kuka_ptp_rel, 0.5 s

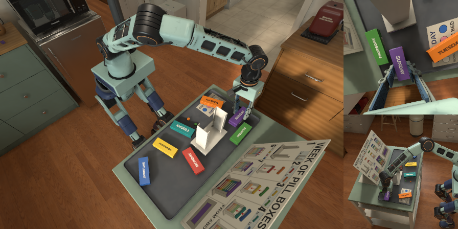R joints 5 55 43 75 -43 62 -42, 624 198 42, 9 -2 -100, -99 7 -9, 39. Torso joints 325. Camera 751 -319 717, -44 37 -82, 73 68 -9

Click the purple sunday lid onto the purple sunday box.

PTP_REL {A1 -1.18, A2 3.72, A3 0.39, A4 -7.07, A5 2.31, A6 6.17, A7 -3.99}
GRIP(27.9)
